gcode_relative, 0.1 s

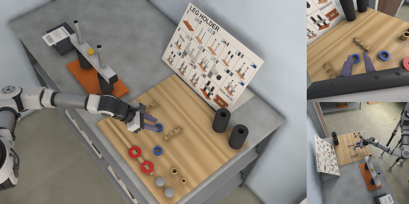R 782 -75 852, 58 -46 -67, -62 -78 0, 30. Camera 324 -583 2039, 37 41 -83, 74 -67 0

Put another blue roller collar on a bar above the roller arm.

G91 G1 X5.9 Y0.3 Z-5.2 A0.0 B0.0 C1.1 S49.8
